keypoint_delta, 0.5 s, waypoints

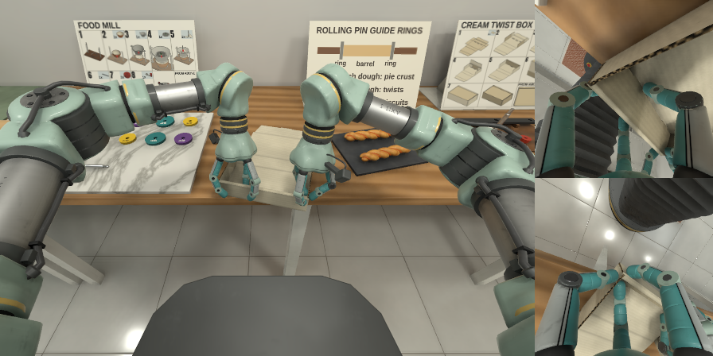R 87 419 332, -8 97 -22, -100 -6 7, 13, tips 0 -17 140, 17 3 144, -9 -2 137. L -68 431 363, 3 94 -35, 27 33 90, 62, tips 0 39 147, 33 -19 147, -34 -20 147. Base. Head 0 46. Camera 463, 0 73 68, 100 0 0

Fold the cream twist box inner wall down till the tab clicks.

R501501500486498500511500499t500498501i482496489m508503499 L500500500490488467510512533t500475499i484509500m516509501 B500500500 E500500
